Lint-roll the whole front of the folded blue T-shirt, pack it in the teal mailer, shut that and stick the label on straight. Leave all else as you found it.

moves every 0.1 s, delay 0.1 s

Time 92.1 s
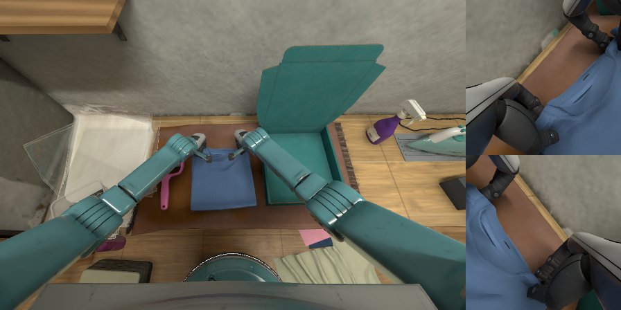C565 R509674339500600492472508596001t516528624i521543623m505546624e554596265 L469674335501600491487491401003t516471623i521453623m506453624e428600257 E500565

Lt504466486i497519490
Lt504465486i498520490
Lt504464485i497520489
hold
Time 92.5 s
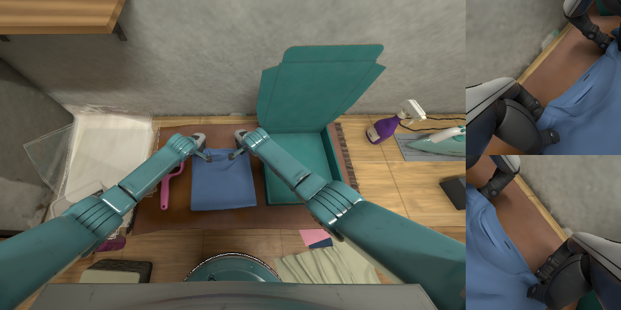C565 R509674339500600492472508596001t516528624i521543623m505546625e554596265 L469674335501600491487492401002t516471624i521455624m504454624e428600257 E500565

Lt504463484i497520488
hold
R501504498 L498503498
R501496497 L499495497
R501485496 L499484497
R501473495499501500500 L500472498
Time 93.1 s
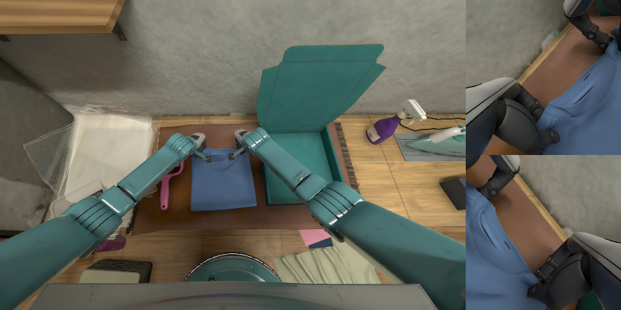C565 R509673338501600491472509596001t516529624i521544623m505546625e555597264 L469673334501600491487491401002t516471624i521454624m504454624e428600256 E500565

R501466496 L501465498499501500500
R500465496 L500464498
R500465496499500499500 L501465499
R500469497 L501469499
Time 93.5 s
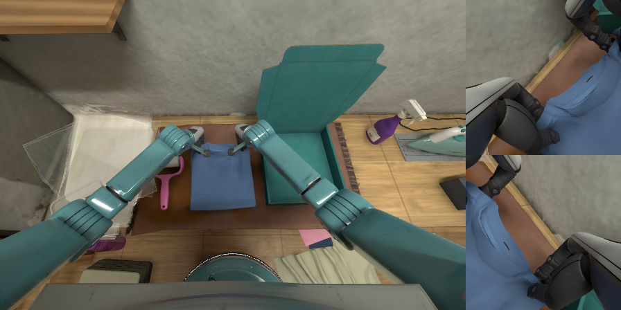C565 R509660336500600491473509596001t516529624i521544624m505546625e560599260 L469659333501600491486491401002t516471624i521454624m504454624e423599255 E500565

R500476498 L501475499
R499487498 L500486499
R499496499
hold
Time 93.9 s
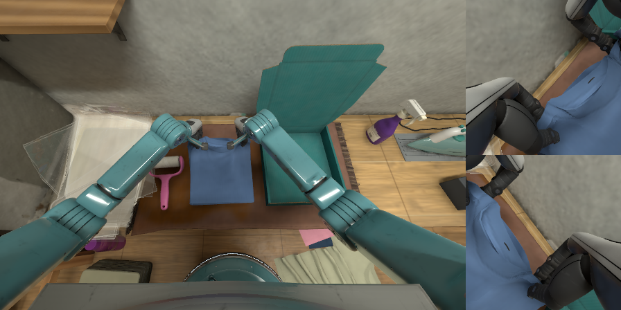C565 R509649335501600490473510596001t516529624i521544624m505546625e562599260 L469649333501600490486491401002t516471624i521454624m504454624e420598256 E500565

hold
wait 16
R500498500 L500498500
R501490498 L500490498
R501479496e511497506 L500479496e493496503
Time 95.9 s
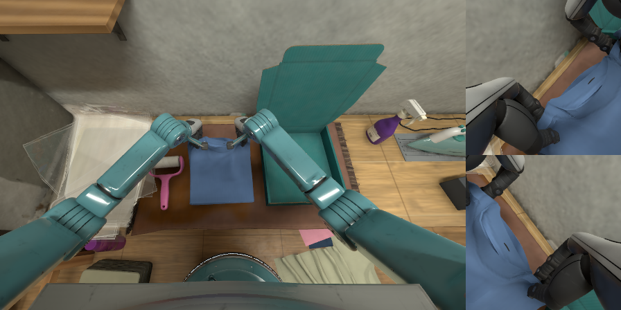C565 R509648335501599490473510596001t516529624i521544624m505546625e562599260 L469648333501599490486490401002t516471624i521454624m504454624e420598256 E500565

R500466494e516494510 L500466494
R501456493e517491513 L501456493
R501451492500500500500e515490515 L501451492500500500500
R501450491e514487518 L501451491
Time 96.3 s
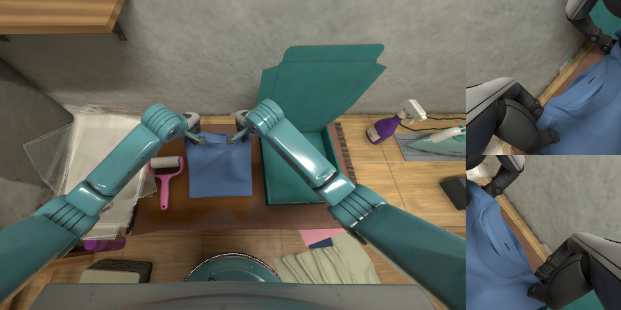C565 R509633332501600491473509596001t516529624i521544624m505546625e569596265 L470632330501600491486491401002t516471624i521454624m504454624e417596258 E500565

R501451490500500500500e512485520 L501451490500500500500
R502451489e507486517 L501451489
R503452485500501500500e503489514 L503453486
R505454480e508486516 L506455481500501500500
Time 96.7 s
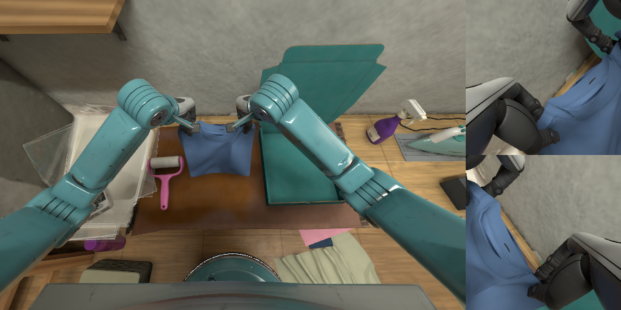C565 R510612328501600492473508596001t516530624i521545624m505546625e572590272 L470611325501600491486492401002t516471624i521454624m504454625e416592263 E500565

R508458475499502500500e509487513 L508458476500502500500
R510462472499502500500e504491509 L509463474499502501500
R509470475 L509471478499502501500e508491515
R506479482499501499500 L507480484499502500500e493483518
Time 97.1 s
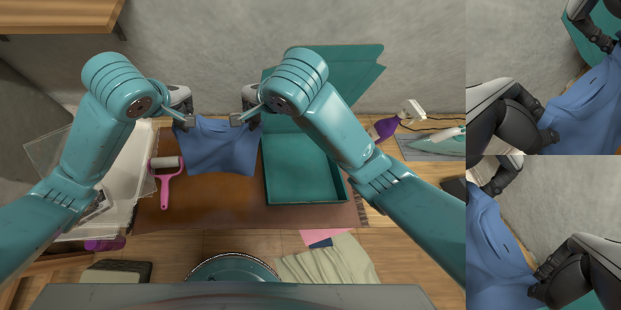C565 R513595317500600492475508597001t516530624i521545624m505546625e575587276 L473594315500600492484492402002t516471624i521454624m504454625e420590269 E500565

R503489491 L504489492e488484514
R501497497
hold
L500500500
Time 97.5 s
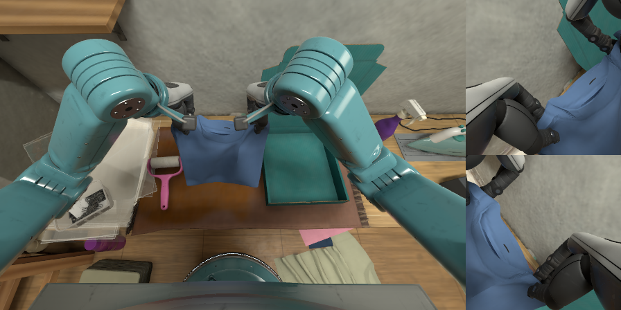C565 R515591313501600491476509597001t516530624i521545624m505546625e574586277 L475590312500600492482492402002t516471624i521454624m504454625e417585273 E500565

hold
hold
hold
hold
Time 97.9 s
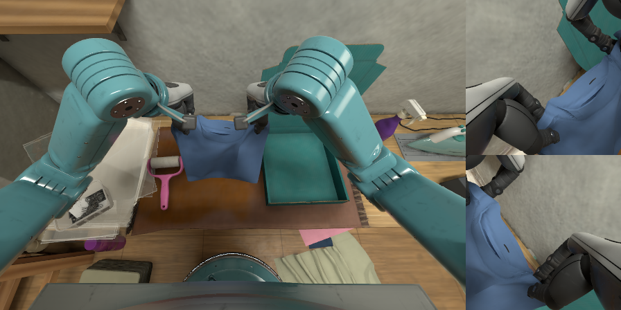C565 R515591313501600491476509597001t516530624i521545624m505546625e574586277 L475590312501600491482492402002t516471624i521454624m504454625e417585273 E500565

hold
B501497500
B503488501
B505476502
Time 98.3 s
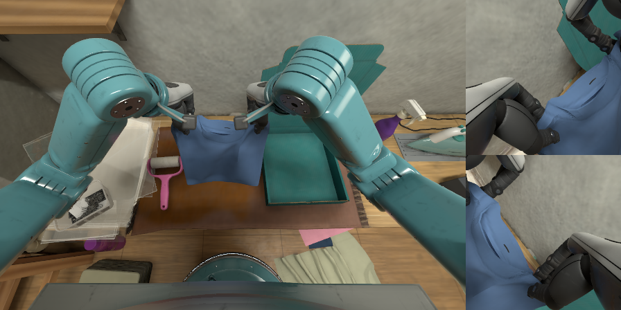C565 R516591314501600491476509597001t516530624i521545624m505546625e576586277 L476590313501600491482492402002t516471624i521454624m504454625e419585273 E500565

B507465502
B510456503
B512449504
B513443504
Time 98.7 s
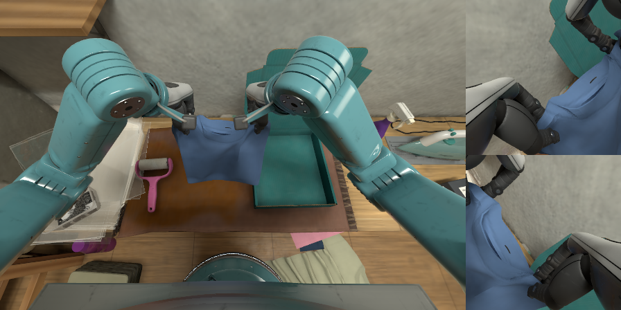C565 R516591317501600491475509596001t516530624i521545624m505546625e579586282 L476590316501600491484492402002t516471624i521454624m504454625e422586276 E500565

B513440504
B513439504
B513441504
B513445504
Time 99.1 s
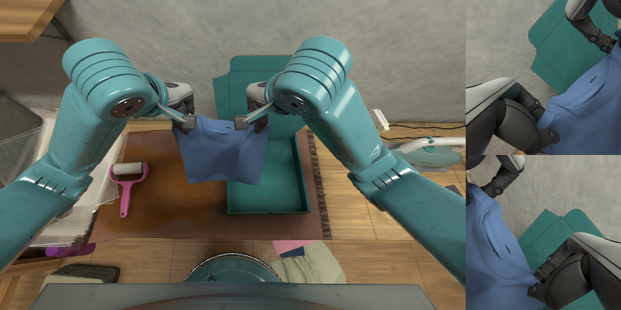C565 R521589314501600491476509597001t516530624i521545624m505546625e584584279 L481588313501600491483492402002t516471624i521454624m504454625e426583274 E500565

B511451503
B509458503
B507468502
B505479501
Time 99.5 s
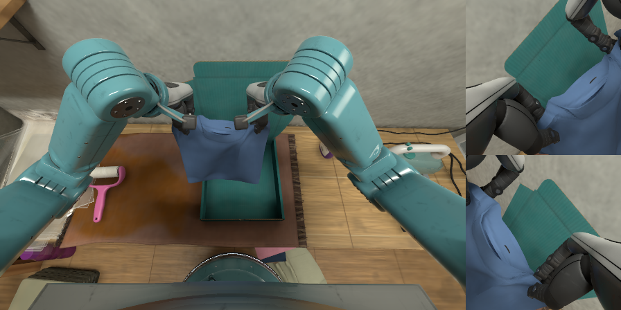C565 R517590313501600491476509597001t516530624i521545624m505546625e578585277 L477589312500600491482492402002t516471624i521454624m504454625e420585273 E500565

B502490501
R499499500
hold
hold
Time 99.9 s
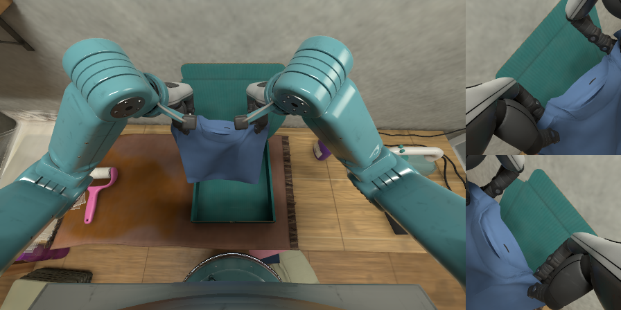C565 R512592315501600491477509597001t516530624i521545624m505546625e571587278 L472591314500600491482492402002t516471624i521454624m504454625e414587275 E500565

hold
hold
hold
hold
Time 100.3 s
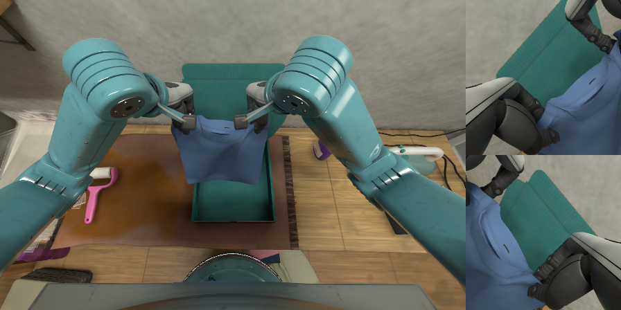C565 R513592315501600491477509597001t516530624i521545624m505546625e572587278 L473591314501600491482492402002t516471624i521454624m504454625e414587275 E500565

hold
hold
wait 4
R503506493499500500500e507502496 L503505493499500500500e496499499
R506512485e516502494 L507512486e492498498
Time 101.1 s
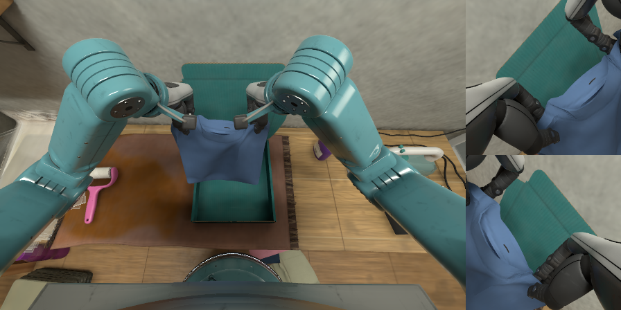C565 R513592314501600491477509597001t516530624i521545624m505546625e573587277 L473592314501600491482491402002t516471624i521454624m504454625e414586275 E500565

R509516479498501500500e523500493 L509516480498501500500e489497498
R510518477497501500500e527497493 L510519477497501500500e489495499
R510520476497501501500e529495492 L511521476496501500500e490494500
R509522476497501501500e525498488 L510522477497501500500e491495499
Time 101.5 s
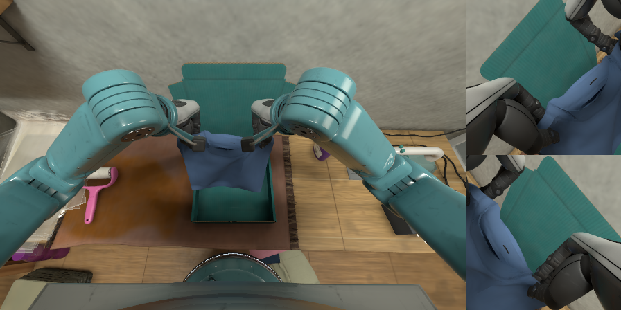C565 R516599305501599488478512597001t516530624i521545624m505546625e584586274 L477599305500599488481488403002t516471624i521454624m504454625e409585274 E500565

R508524478 L508524480498501500500e494502494
R507526481 L507527482e496509487
R504529486501501500500 L505530486501500500500e495511483
R502531491503501500500 L502531490503500500500e492510482
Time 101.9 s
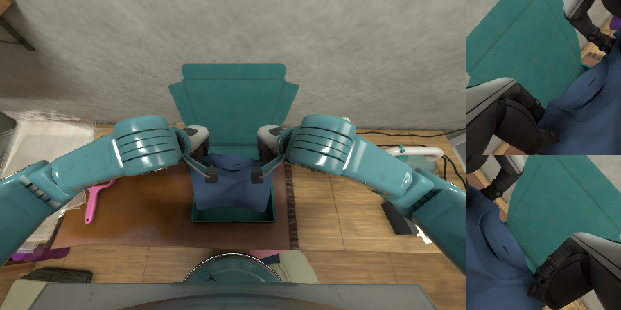C565 R519609297500599486478514597001t516530624i521545624m505546625e590588268 L480609297500599486480486403002t516471624i521454624m504454625e408586272 E500565

R501533498504500500500 L500532498505500500500
R501532505505500500500 L500532505505500500500
R500530511507500500500e505507483 L500530511506500499500e495508484
R500528515508500500500 L500528516507500499500
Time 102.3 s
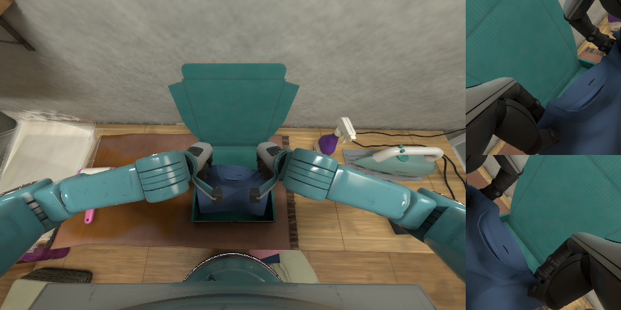C565 R520624297500600493479507598001t516530624i521545624m505546625e594592258 L480624297500600493480493402002t516471624i521454624m504454625e404591263 E500565

R500527519508500501500 L500527519508500500500
R500526521507500501500 L499526521508500500500
R500525522507500500500 L500525521507500500500
R500525521507500500500 L500525521507500500500
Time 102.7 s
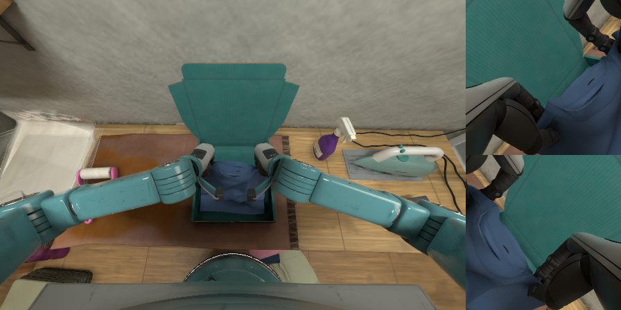C565 R520634304500600502479498598001t516530624i521545624m505546625e595593255 L480634304500600502480502402002t516471624i521454624m504454625e404592260 E500565

R500525521508500501500 L500525521508500500500
R499525521509500501500 L499525521509500500500
R499526520509500500500e493504498 L499526520509500499500e505504498
R500527519509500500500e492505498 L500527519509500499500
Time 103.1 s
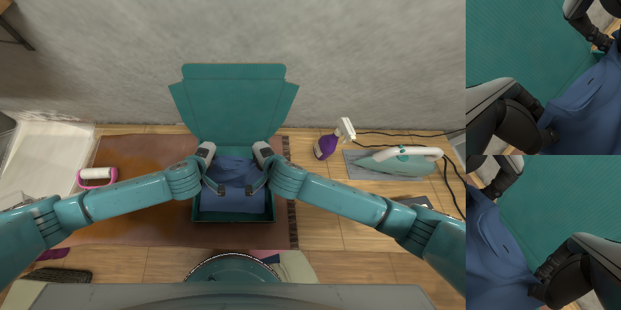C565 R520647315500599515479485597001t516530624i521545624m505546625e591596253 L480647315499599515480515403002t516471624i521454624m504454625e407594258 E500565

R500527519510500501500e490506496 L500527519510500500500
R500527518510500501500e487508495 L500527518510500500500
R500525517510500500500e485508496 L500525517510500500500
R500524515509500500500e485508496 L500524515509500500500
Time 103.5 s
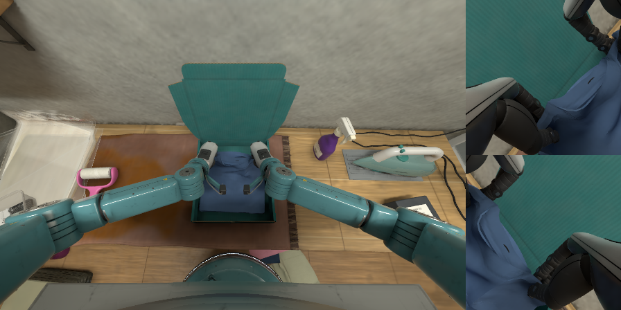C565 R520658323500596529479472594001t515530624i521545624m505546625e586599252 L480658323500596529480528406002t516470624i521454624m504454625e412597257 E500565

R500522511507500501500e485507497 L500522511507500500500
R500521509505500501500e485506498 L500521508505500500500
R500519507505500500500e486505498 L500519506504500499500
R500517504504500500500 L499518504504500500500
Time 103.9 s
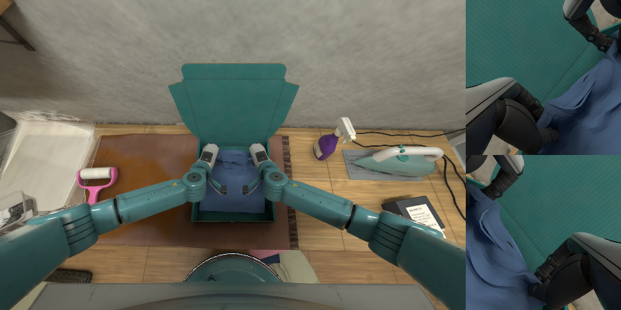C565 R520668329500593538479463590001t515530624i521545624m505546625e580601251 L480668328500593538479537409002t516470624i521454624m504454625e418600256 E500565

R500511501 L499511502
L500504500501500500500
hold
hold
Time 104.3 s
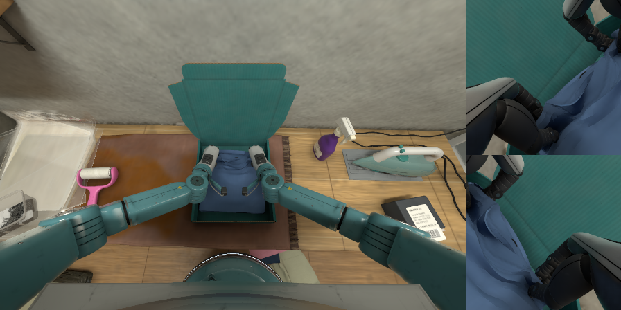C565 R520671330499591541479460589001t515530624i521545624m505547625e578602251 L480671329500591541479540411002t516470624i521454624m504454625e420601256 E500565

hold
R500501503t503534486 L500500503t503465486
R500500506t502525491i498490494m500497496 L500499506t502474491i498511494m500502497
R501499507t500506499i500510501m499513501 L500499507t500493499i500490501m500488500
R501499506t500492501i500521502m499522500 L499499506t499508500i500479501m500477501
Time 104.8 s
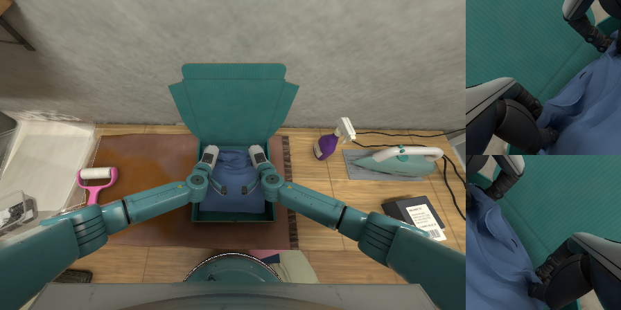C565 R520671331499592540479461589001t516531624i523546624m505549625e577602252 L480671331500591541479540411003t516469624i523452625m504451625e421601257 E500565

R501499504t499488501i499524502m500519500 L499499504t498512500i498477500m501481500
R500499502501500500500t500486500i497523499m500515499 L500499502t498514501i498479499m501483500
Rt500490500i499510500m500507500 Lt500506501i499491500m500493500
Ri499502499m500503500 Lt500501500i500498500
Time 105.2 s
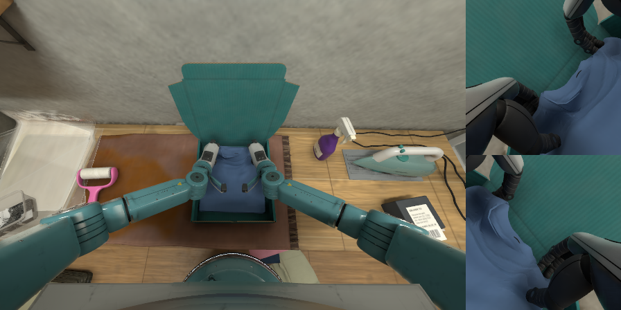C565 R520671332500591541479460589036t515521624i521573625m504571625e577602252 L480671332500591541479540411037t515479624i521427625m505428625e421600257 E500565

Rt500496500i501498500 Lm500501500
Lt500499500m500501500
Rt500498500
Rt500499500
hold
Rt500500501
hold
Rt500501500
Rt500501500
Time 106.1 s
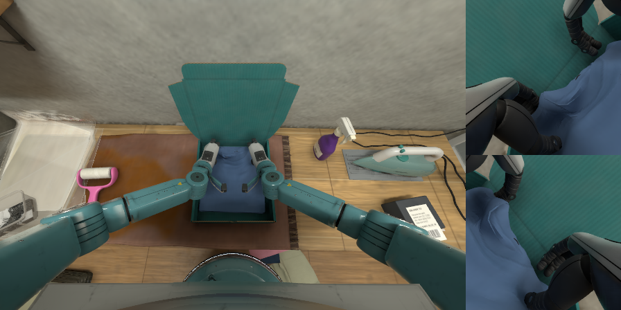C565 R520671332500591541479460589038t515519624i521572625m504573625e577602252 L480671332500591541479540411037t515479625i521427625m504428625e421600257 E500565

hold
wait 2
R500492500499500500500t500501500 L500492499499500500500
R500483499 L500483499
R500476499498500500500 L500476499499500500500
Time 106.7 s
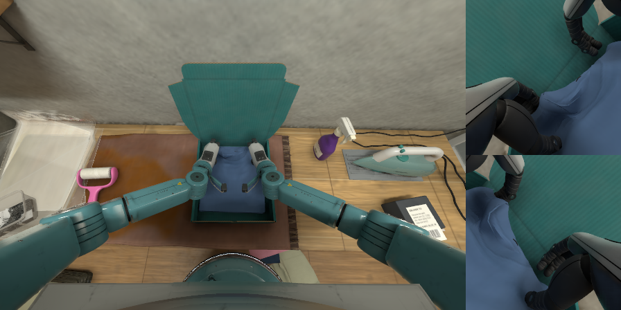C565 R520670332500592540479461589037t515521624i521572625m504573625e578602252 L480670332500592540480539410036t515479625i521427625m504428625e420600257 E500565

R500474498 L500474498498500500500
R500473496498500500500e515493505 L500473496497500500500e485492505
R500471494497500500500e515492506 L500471494497500500500e485491506
R500463491495500500500e517491505 L500464490496500500500e483491505
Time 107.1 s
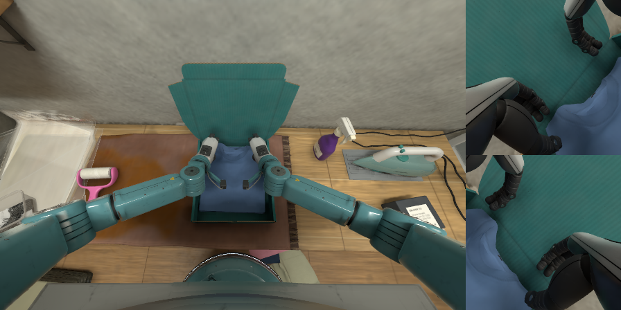C565 R520657330500593538479463591036t515521624i521572625m504573625e586598253 L480657330500593537480536409036t515479625i521427625m504428625e412597259 E500565

R500455487494500500500e517490506 L500455487495500500500e483490505
R500452485494500500500e516489507 L500452485494500500500e485489507
R500453485495500500500e512490508 L501453485494500500500e489489508
R500462488495500499500 L500462488495500500500
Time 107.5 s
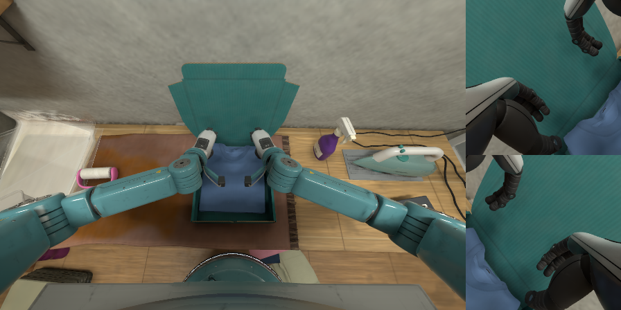C565 R520638324499595530479470593036t515521624i521572625m504573625e593594256 L480638324500595530480530407036t515479625i521427625m504428625e406592261 E500565

R500474492 L500473492496500500500
R500487496498500500500 L500487496
hold
hold
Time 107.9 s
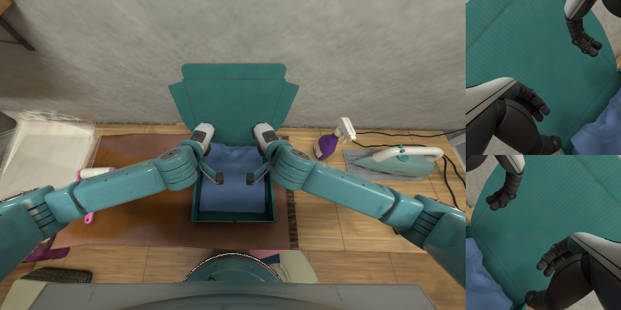C565 R520628321500597526478475594036t515521624i521572625m504573625e594593257 L480629321500597526480525405036t515479625i521427625m504428625e405591263 E500565

hold
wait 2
R499500501
hold
hold
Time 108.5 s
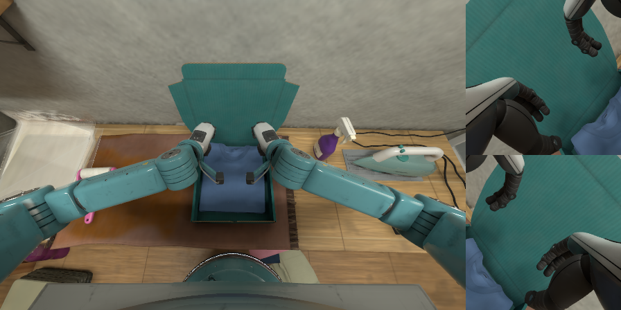C565 R520629321500597526478475594036t515521624i521572625m504573625e593593258 L480629321500597526480525405036t515479625i521427625m504428625e405591263 E500565

hold
R499490500501502500500t500498500i500502500m500502500 L493498497505499499500t500502500i500499501m500498500
R497479501501505501500 L484497493510498498500
R494465502502507502500e488500512 L473496488517497497500i500499500
R493454503502509503500e482499517 L465494486523496496500e468494463
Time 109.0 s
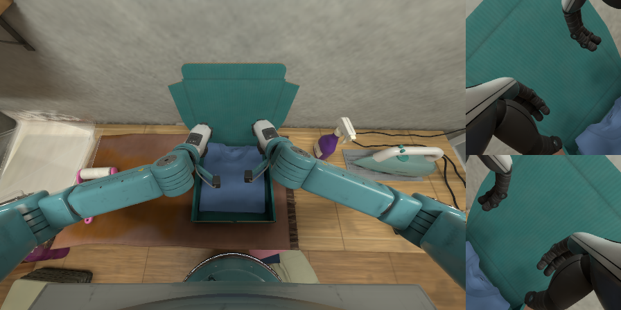C565 R519624322500596527482474595039t515520624i521574625m504574625e592593258 L477628320501595533481532407039t515480625i521426626m504426625e401591259 E500565

R492448503502510503500e476499521 L462492487526496495500e469491462
R492449504502510502500e472497523 L464491490525496494500e474489467
R493457504503508501500e475495521 L471491495514497489500
R494467503502504501500e481494517 L477491500502499484500
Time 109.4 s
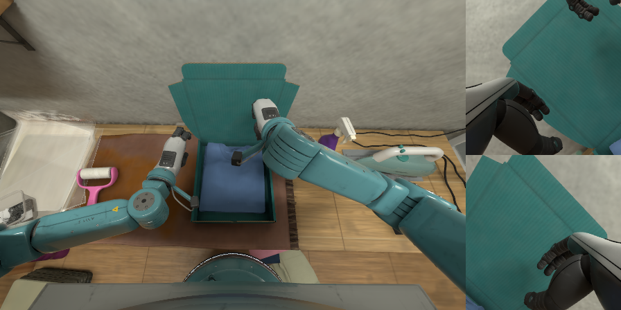C565 R515601323500595531498469595040t515519624i521574625m504574625e580592269 L460623316506576565492565425040t515480625i521426625m504426625e386586242 E500565

R496473503502502500500e487494515 L480492505493501479500
R496476503 L482492507488502477500
R496476504502500500500 L483491509486502476500
R496476504 L484491510486502475500
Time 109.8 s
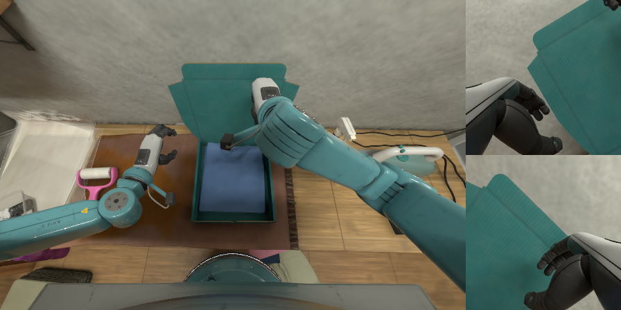C565 R514589325500594533501467594040t515519624i521574625m504574625e575589275 L453619318531577556510556418040t515480625i521426625m504426625e376574241 E500565

R496477504501500500500 L485491511486502475500
R496477504502500500500 L485491511485502476500
R496477505 L486492512486502476500
R496478505502500500500 L488493513486502476500
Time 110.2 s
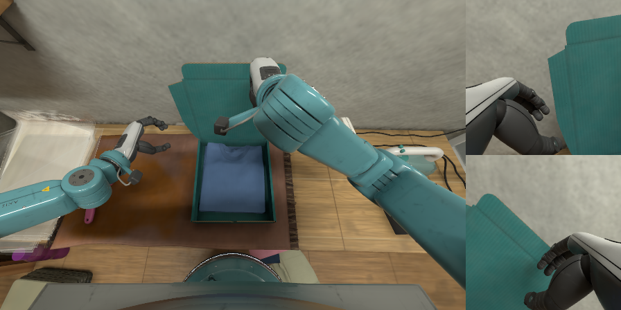C565 R512580326500594535501465594040t515519624i521574625m504574625e571586279 L449616321557572540522533408040t515480625i521426625m504426625e371565240 E500565

R496481507e493487513 L490495513486503476500
R496483510501500500500 L491495516487503477500
R495484518501500500500 L494495524492501483500
R494485526 L498493534497500489500
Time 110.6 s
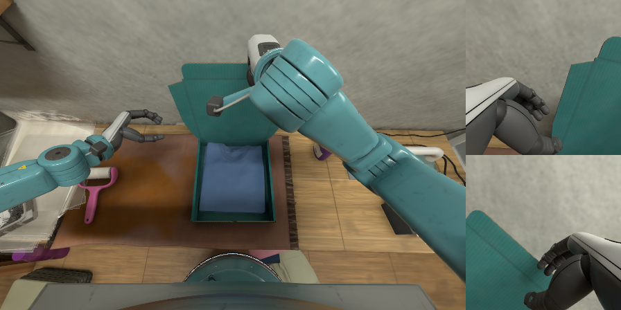C565 R510571330500593537500463593040t515519624i521574625m504574625e567580286 L444612328582552523526503403040t515480625i521426625m504426625e370562242 E500565

R495490532 L504496538500500493500
R495496532 L509498537502500495500
R497505523 L514499527
R499511513 L517500515501500499500
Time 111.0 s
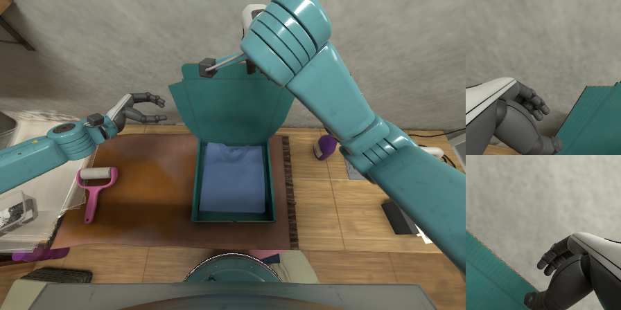C565 R508567343500593537501463593040t515519624i521574625m504575625e564576288 L447610343587543523525500403040t515480625i521426625m504426625e376567253 E500565

R500517505 L520500506
R500519502 L521500501
R500518500 L520500500
R500515499e506505495 L517500500
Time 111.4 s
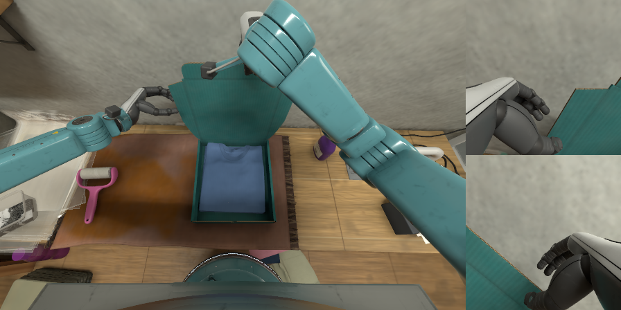C565 R508574346500593537501463593040t515519624i521574625m504575625e566580285 L456610346588542523525500403040t515480625i521426625m504426625e379569257 E500565

R500510500 L511500500
hold
hold
hold
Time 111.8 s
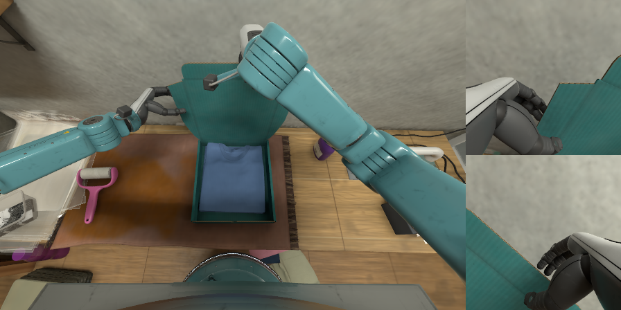C565 R508578346500593537501463593040t515519624i521574625m504575625e567581285 L459610346588542523525500403040t515480625i521426625m504426625e380570258 E500565

hold
hold
L499500499
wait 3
Rt500505500i500496500m500495500 Lt500494500i500504500m500505500
hold
